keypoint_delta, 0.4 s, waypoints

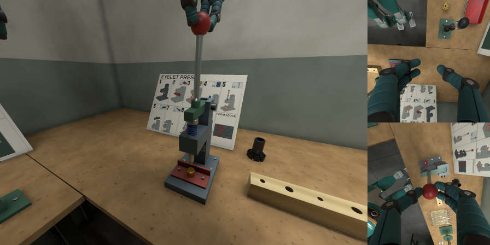R 25 -81 259, 0 100 1, 59 -1 81, 24, tips 0 -20 145, 12 20 146, -12 22 146. L -278 -56 200, 2 100 0, -90 1 43, 33, tips 0 25 145, 12 -24 147, -12 -25 147. Base. Head 11 23. Camera 281, 0 39 92, 100 0 0

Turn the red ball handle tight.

R500500504496500534504500463t500506498i500496499m500495499 L500500500496499502504499498t500500500i500500500m500500500 B500500500
